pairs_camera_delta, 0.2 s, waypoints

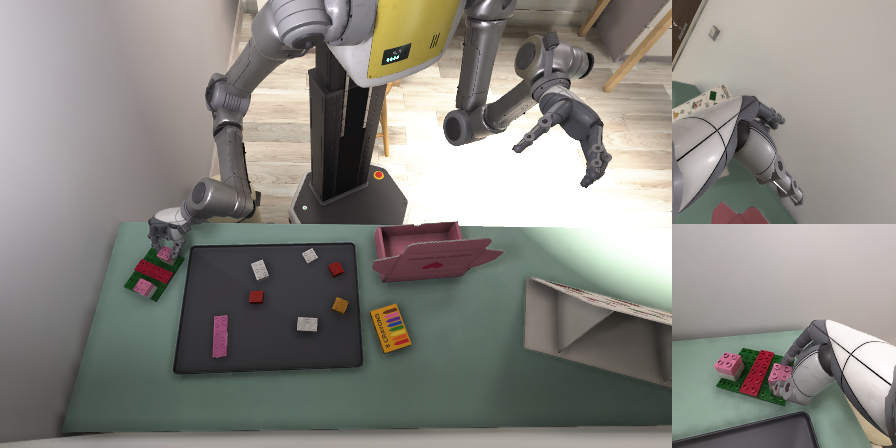R -433 69 948, -26 81 52, -90 -40 16, 14, tips 15 29 133, 17 70 135, 7 48 68, -11 47 60. L 376 -112 639, -55 81 -21, -83 -47 31, 104, tips 9 10 133, 25 -112 135, 6 -113 135, -11 -113 131. Base. Camera 943, 5 -45 -89

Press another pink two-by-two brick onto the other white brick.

R: position x=+0 y=+5 z=+9 rotation rx=+0.3 ry=+0.2 rz=-0.1 grip=-14 thumb thumb_x=+1 thumb_y=+33 thumb_z=-13 index index_x=+5 index_y=-32 index_z=-13 middle middle_x=+0 middle_y=+0 middle_z=+0 ring ring_x=+0 ring_y=-1 ring_z=+0 | L: position x=+0 y=+1 z=+0 | base forward=+0 left=+0 turn_left=+0.0
